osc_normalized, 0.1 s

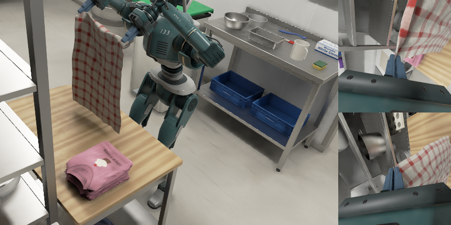R 441 -154 1317, 79 -5 -61, -61 0 -80, 2. L 441 156 1310, 78 -1 -62, -62 0 -78, 3. Base. Camera 1255 1126 1892, -62 -52 -58, -71 69 14

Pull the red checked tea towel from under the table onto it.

[0.028, 0.000, 0.000, 0.000, 0.000, 0.000, 1.00, 0.028, -0.001, -0.001, 0.000, 0.000, 0.000, 1.00, 0.000, 0.000, 0.000]
